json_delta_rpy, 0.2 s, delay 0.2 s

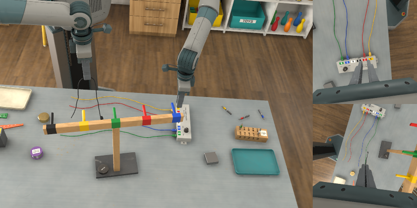R 527 -203 1146, 0 1 -100, 92 -40 -1, 2. L 651 172 897, 0 0 -100, -81 58 0, 18. Camera 1377 -565 2022, -51 43 -75, 57 82 8

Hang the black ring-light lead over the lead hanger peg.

{"right": {"position": {"x": 10.4, "y": -36.1, "z": 1.0}, "rotation": {"roll": 0.0, "pitch": 0.0, "yaw": -0.2}, "grip": 0.00}}
